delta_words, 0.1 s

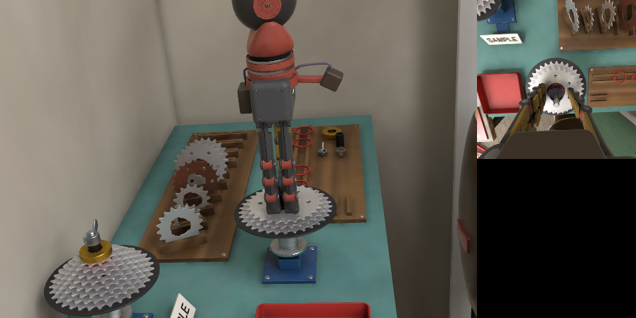R 13 450 826, 0 100 1, 14 -1 99, 50. Base. Camera 577, -5 43 90, 99 12 0

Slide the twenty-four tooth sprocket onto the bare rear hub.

R left 1 up 22 ccw 1
